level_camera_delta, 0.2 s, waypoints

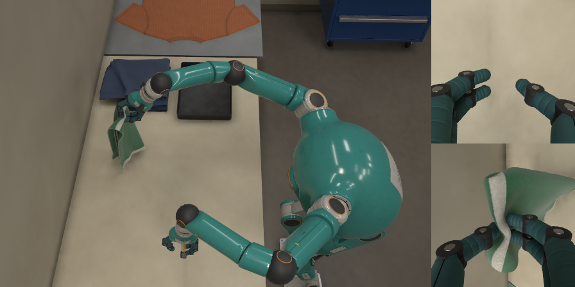R -339 1371 1109, -66 75 1, 75 66 0, 4, tips 0 -9 144, 12 12 145, -12 12 145. L -120 1493 640, -17 99 -1, -99 -17 2, 31, tips 0 24 145, 12 -23 147, -12 -23 146. Base. Camera 1651, 0 81 58, 100 0 0

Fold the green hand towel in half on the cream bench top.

R500492500500500501496t500514493i500489496m500490497 L500500500500500500499t500500500i500500500 B500500500
